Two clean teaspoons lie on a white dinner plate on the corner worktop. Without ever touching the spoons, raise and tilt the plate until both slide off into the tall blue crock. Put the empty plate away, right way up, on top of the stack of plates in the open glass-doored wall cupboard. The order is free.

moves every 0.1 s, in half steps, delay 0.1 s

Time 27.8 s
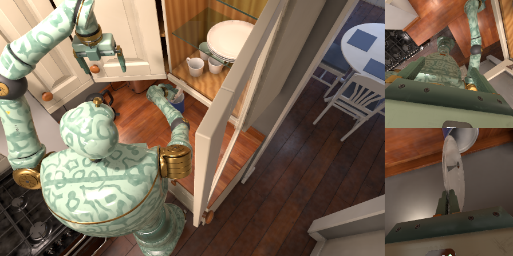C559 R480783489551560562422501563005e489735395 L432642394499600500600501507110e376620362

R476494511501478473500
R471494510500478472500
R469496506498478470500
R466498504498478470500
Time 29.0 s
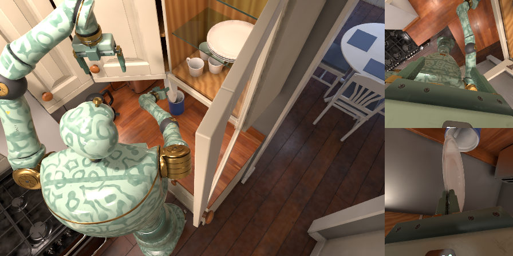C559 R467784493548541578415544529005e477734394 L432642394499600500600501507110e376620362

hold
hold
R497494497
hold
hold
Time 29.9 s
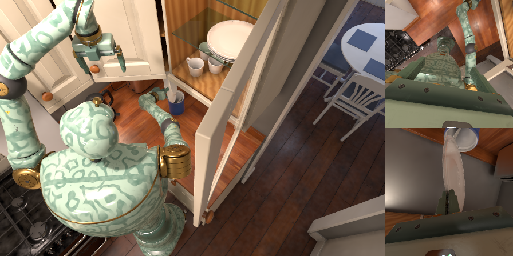C559 R466784492547541578414542530005e478735394 L432642394499600500600501507110e376620362

R491504444523504516500
R488508432526504521500e551540469
R486510425528504525500
R486510422528506525500
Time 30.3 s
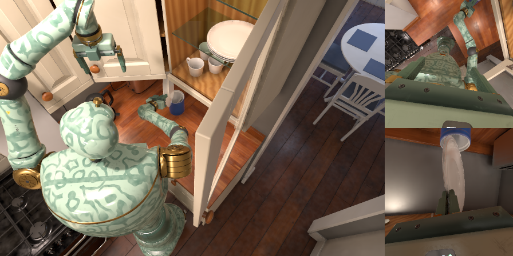C559 R463786479544534583410524537005e488743388 L432642394499600500600501507110e376620362

R486510422528506525500
R485510423531506525500
R486510422531504525500
R484510421528504525500e513526462
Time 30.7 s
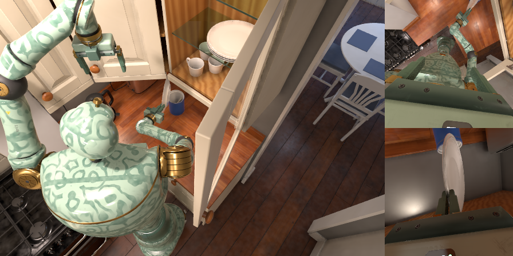C559 R460789462542525588410498544005e494751379 L432642394499600500600501507110e376620362

R484510421528506525500
R487510423531506525500
R489508424531504525500
R491500428531502522500
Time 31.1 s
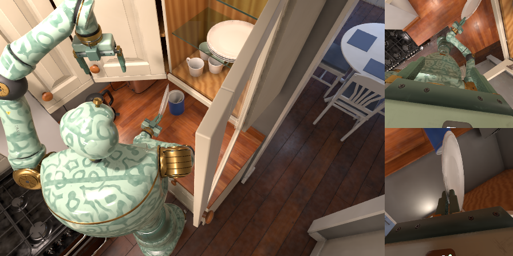C559 R457792445541514590415471544005e495757370 L432642393499600500600501507110e376620362

R497490433532502521500
R505482440536502519500e509510469
R508476445537500517500
R510472449537500517500
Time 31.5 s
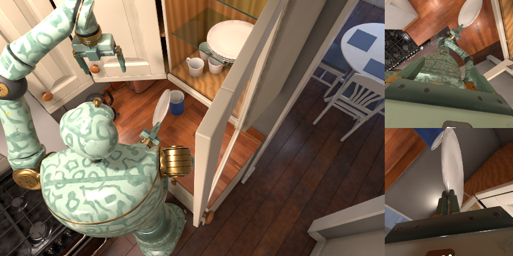C559 R457789431541500591422449535005e497761361 L432642393499600500600501507110e376620362

R512470450536500516500
R513470449536500516500
R513468449537500517500
R509462453537500517500
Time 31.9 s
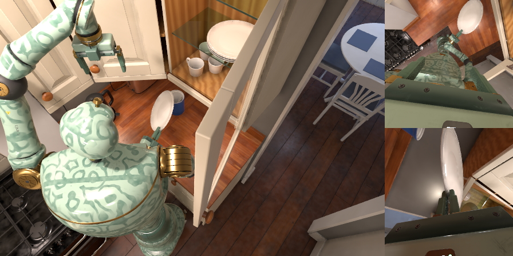C559 R460784420542483589430431520005e499763354 L432642393499600500600501507110e376620362

R506456461533498519500
R500442477528496523500
R496428492526496526500e507498503
R490414502523496532500e503496515
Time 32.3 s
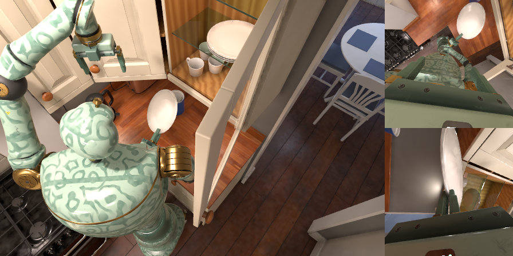C559 R460773413545472585443418503005e500764348 L432642393499600500600501507110e376620362

R484406510520496532500e498496519
R484404513520494532500e492496522
R486404512520494532500e487494526
R486404512520494532500e482494529
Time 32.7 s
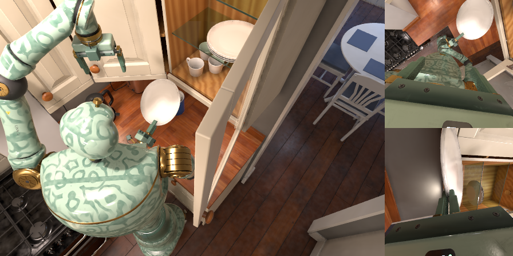C559 R457754416549474583466406491005e500763352 L432642393499600500600501507110e376620362

R486404512519494531500e475492531
R486404512518494532500e470490535
R486404512519494533500e464488538
R484406510520494532500e459486539
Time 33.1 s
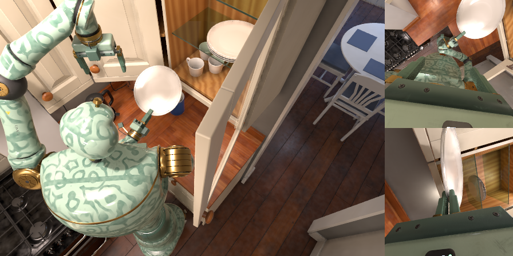C559 R454734419552478582492402479005e495762358 L432642393499600500600501507110e376620362

R484406510520494532500e455482540
R486406512519494531500e450478542
R486406512519494531500e448472545
R484406510520494532500e444466547
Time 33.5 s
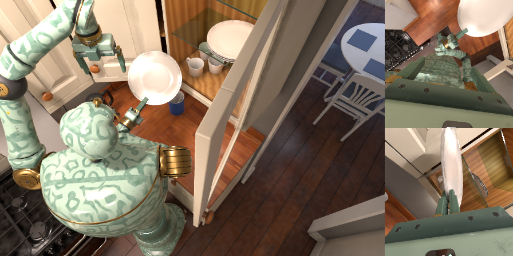C559 R451714422554482582518407468005e484758366 L432642393499600500600501507110e376620362

R483406512519494533500e441460548
R483406512518494532500e442454546
R484406510519494531500e445448546
R484406510519494531500e445442546
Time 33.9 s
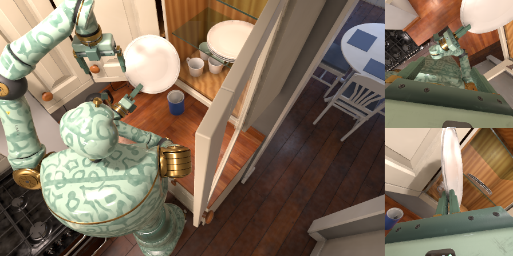C559 R447693425555488582543420459005e471750376 L432642393499600500600501507110e376620362

R484408510519494531500e448438543
R485416509519494528500e457438537
R488426508515496523500e466442532
R491446505513496516500e478456524
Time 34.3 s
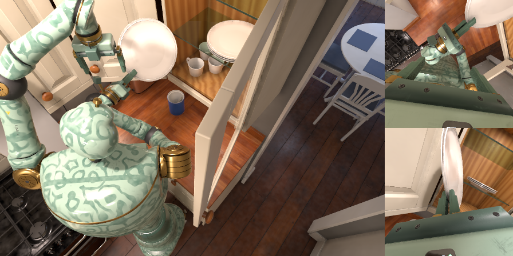C559 R444675428555492583562437453005e458738384 L432642393499600500600501507110e376620362

R493466502511498509500e491472518
R498482499506498502500e498484512
Re503494505
hold
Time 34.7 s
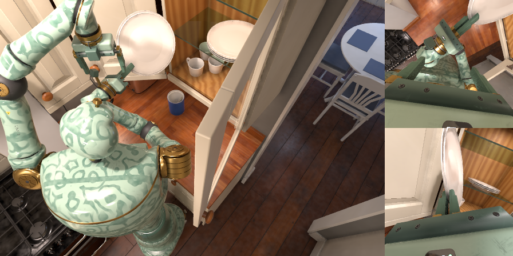C559 R443669429554493584568444452005e454731387 L432642393499600500600501507110e376620362

hold
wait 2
R498498499
hold
hold
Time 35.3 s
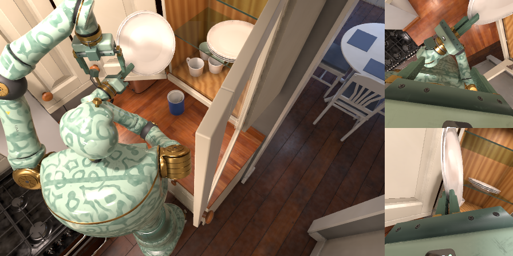C559 R443669429554493584567444452005e454731387 L432642393499600500600501507110e376620362

R501498498
hold
hold
R508494499502502494500
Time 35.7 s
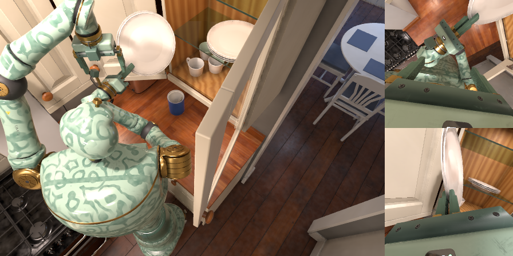C559 R443669429554493584567444452005e455731387 L432642393499600500600501507110e376620362

R521494499500504490500
R538492500497508485500e521504509
R554488503494510479500e530508511
R569486504493512474500e538508513
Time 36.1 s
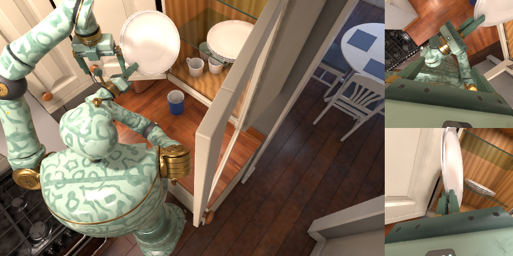C559 R449668430557492582561437452005e457732388 L432642393499600500600501507110e376620362

R577488503491514472500e549510516
R580486503490516471500e553508517
R580486503491516470500e556506514
R577486503491514470500e563506515
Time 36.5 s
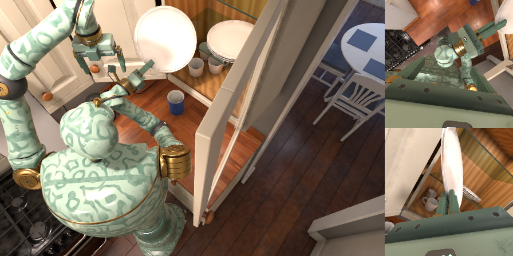C559 R466666431562487577542422454005e466735390 L432642393499600500600501507110e376620362

R577486503490514471500e567504516
R580484503490516471500e570500515
R579484504491516470500e576498510
R577484503491514470500e585498507
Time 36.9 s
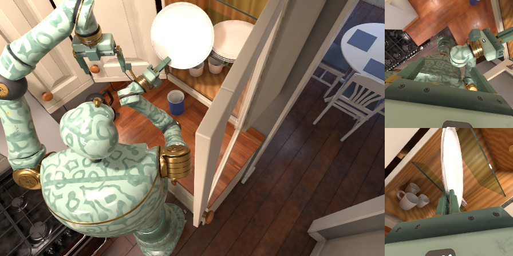C559 R483663432567481572519411459005e479736393 L432642393499600500600501507110e376620362

R577486503490514471500e590494503
R577486503490516471500e594492498
R576484502491516470500e597490491
R573484502491514472500e595486487
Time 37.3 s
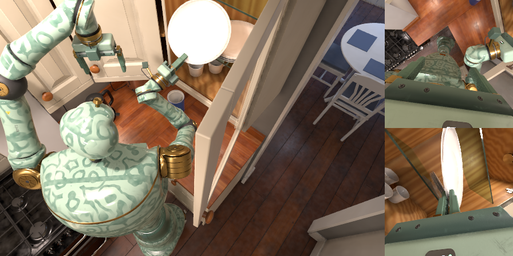C559 R500661434569473568495406468005e498736394 L432642393499600500600501507110e376620362

R572484504489512478500e588480486
R563484505487510487500e558478492
R552482506485510496500e522478505
R541482510484508507500e489476520
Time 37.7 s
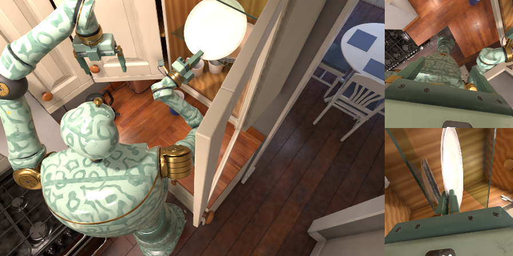C559 R515658435571473565482404480005e515733392 L433642393499600500600501507110e376620362

R532482511483504515500e463472530
R528484510482504519500e454466535
R528484510482504519500e448460535
R528482510482502519500e447452534
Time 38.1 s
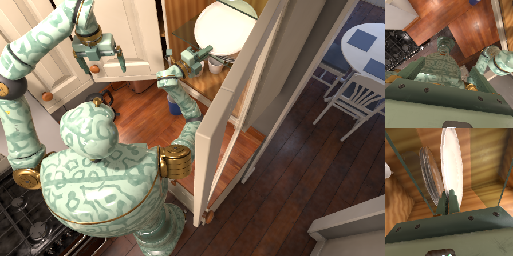C559 R523655438576494565494400497005e508727398 L432642394499600500600501507110e376620362

R529482508482502519500e446446531
R528482507482504519500e446442529
R524482509482504519500
R519482508483502517500e445438520
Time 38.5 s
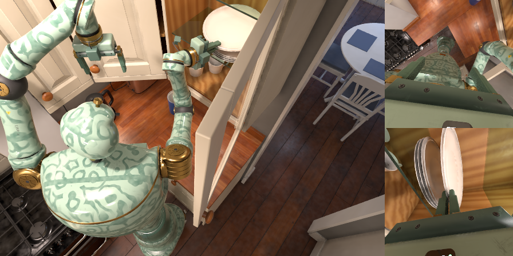C559 R531652441577518561511402514005e494716405 L433642393499600500600501507110e376620362

R516484505486500514500e453444514
R510488503491500508500e481462508
R504490501497500503500e495480503
R501492498e502490501
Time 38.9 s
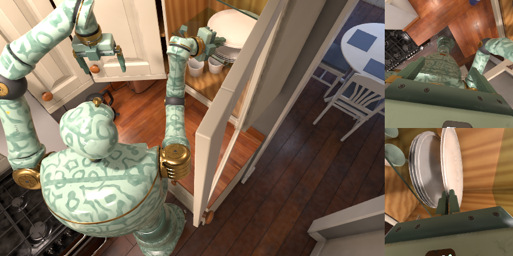C559 R535650442575534557523406525005e485703409 L432642394499600500600501507110e376620362

R500494497e503498500
R497496497503500497500e506502499
Re507502501
hold
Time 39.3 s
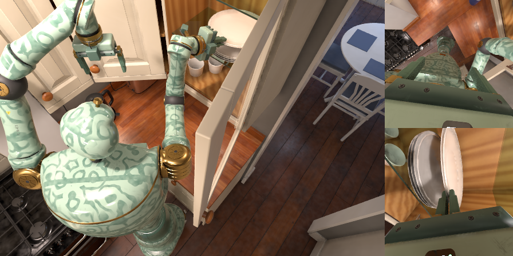C559 R535650442574534557523406526005e484702409 L432642393499600500600501507110e376620362

R500496497
R500502497
R501510496503500500500e490510497
R501518496502498501500e478510495
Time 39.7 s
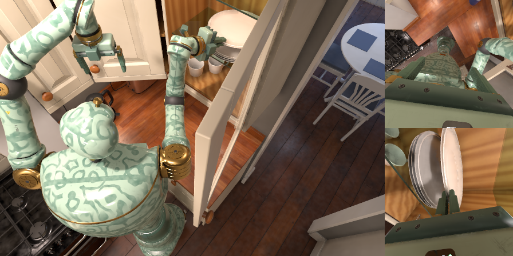C559 R535651442574534557523406526005e484703409 L432642393499600500600501507110e376620362

R498522499e489518494
R498522499501498498500e502524494
R500518497e504520495
R500516497e507518495
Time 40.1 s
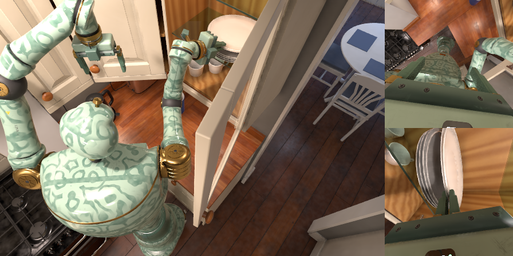C559 R535656442573537558525407528005e481706408 L432642393499600500600501507110e376620362

R500514497e507518495
R500510497e504510495
R498504496e505508497
R497500497501500498500e508504499
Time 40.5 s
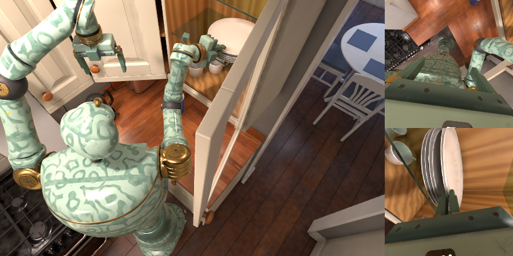C559 R535659442573536558525407527005e480709407 L432642393499600500600501507110e376620362

Re507502501
R500498497
hold
R501498498499500502515
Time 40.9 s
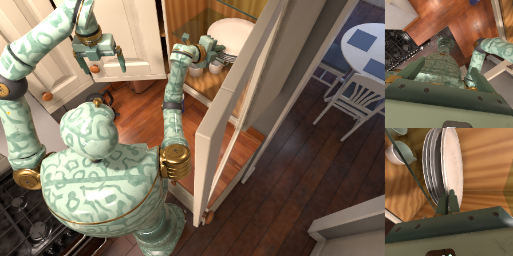C559 R535660442572537558525407528005e481710407 L432642393499600500600501507110e376620362

R502494501496502502500
R502492501493502505500
R503494503488500511500 L500500500
R500492503484500513500
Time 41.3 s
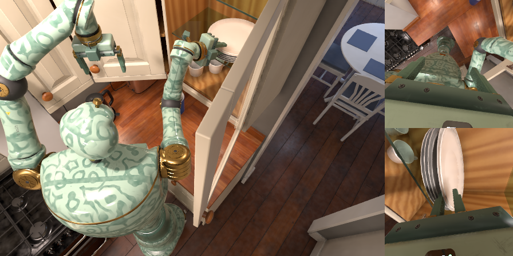C559 R536659442572541556528409531020e480707408 L432642393499600500600501507110e376620362

R496494499483500515500
R492494491484500513500
R485490483490498510500
R480488476495498506500
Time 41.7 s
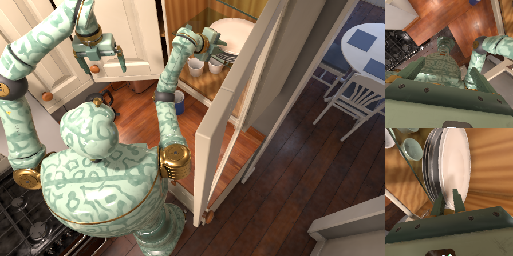C559 R535658442567555550537417542020e473696408 L432642394499600500600501507110e376620362

R474484469500500500500
R467482461507502495500
R456480452513502487500
R450482444518500484540e464530484
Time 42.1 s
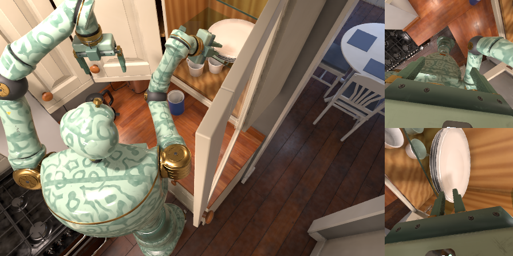C559 R529654435567553552536415540020e466692407 L432642393499600500600501507110e376620362

R447486439521500481540
R448492440522500479540
R458498450519502482540
R469500462517502485540
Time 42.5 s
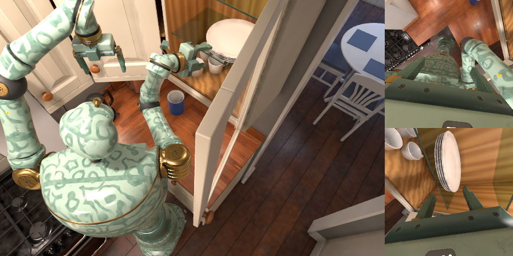C559 R517652422573533559522406526080e457700402 L432642393499600500600501507110e376620362

R484500479509500492515
hold
hold
hold
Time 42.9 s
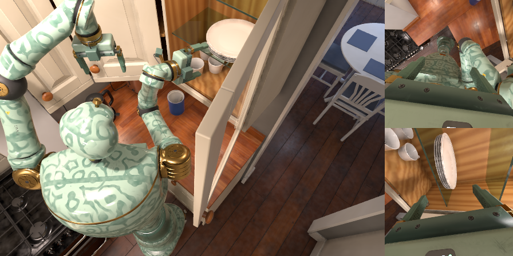C559 R514652419575526561517404520110e456706400 L432642393499600500600501507110e376620362

hold
hold
hold
hold
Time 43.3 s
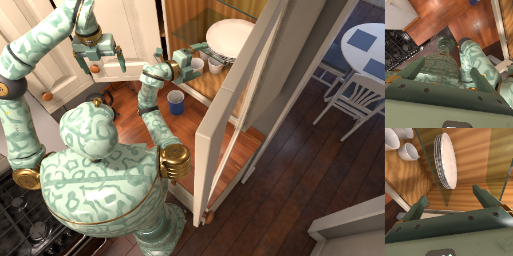C559 R514652419575526561517404520110e456706400 L432642393499600500600501507110e376620362

hold
hold
hold
hold
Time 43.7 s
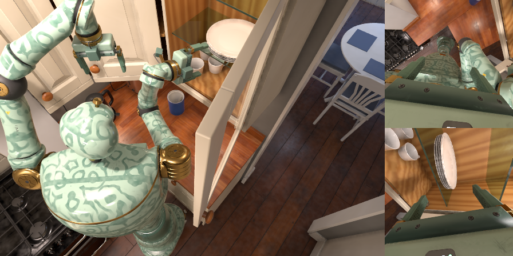C559 R514652419575526561517404520110e456706400 L432642393499600500600501507110e376620362

done
